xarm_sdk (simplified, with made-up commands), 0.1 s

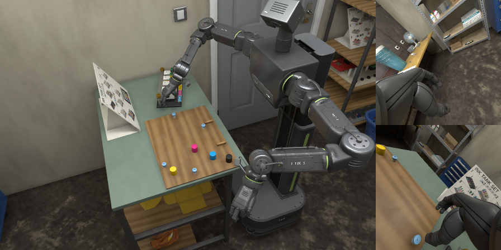R 512 -287 139, 0 0 -100, 99 16 0, 53, tips 12 6 104, 20 72 105, 5 72 105, -8 34 55, -17 33 50. L 472 487 231, 0 0 -100, -82 -57 0, 39, tips 13 -13 105, 20 -65 106, 6 -65 105, -9 -34 56, -18 -33 50. Base. Camera 733 930 1127, -18 -70 -69, -95 31 -7
right.set_servo_cartesian([511.5, -287.3, 139.2, 180.0, 0.2, 99.4])
right.set_gripper_position(560)
right.move_thumb(12.2, 6.2, 104.3)
right.move_index(19.9, 72.2, 105.1)
right.move_middle(5.1, 71.7, 105.2)
right.move_ring(-8.0, 33.8, 55.2)
right.move_little(-17.5, 32.6, 50.2)
left.set_servo_cartesian([471.7, 487.2, 230.6, -179.9, 0.2, -55.4])
left.set_gripper_position(413)
left.move_thumb(13.1, -13.3, 104.6)
left.move_index(19.8, -65.1, 105.8)
left.move_middle(5.7, -65.2, 105.3)
left.move_ring(-8.7, -33.5, 55.8)
left.move_little(-17.6, -33.1, 49.9)
base.move(0.0, 0.0, 0.0)

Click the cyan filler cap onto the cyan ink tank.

right.set_servo_cartesian([518.1, -208.2, 127.6, 180.2, -0.3, 105.9])
right.move_thumb(12.8, 6.8, 103.9)
right.move_index(19.9, 72.3, 105.1)
right.move_middle(5.1, 71.9, 105.2)
right.move_ring(-8.1, 33.8, 54.5)
right.move_little(-17.3, 32.5, 50.4)
left.set_servo_cartesian([471.6, 487.2, 230.5, -179.9, 0.1, -55.5])
left.set_gripper_position(416)
left.move_thumb(13.2, -13.4, 104.6)
left.move_index(19.8, -64.9, 105.8)
left.move_middle(5.8, -65.9, 105.4)
left.move_ring(-8.7, -33.4, 55.7)
left.move_little(-18.0, -33.2, 49.2)
base.move(-0.1, 0.0, 0.0)
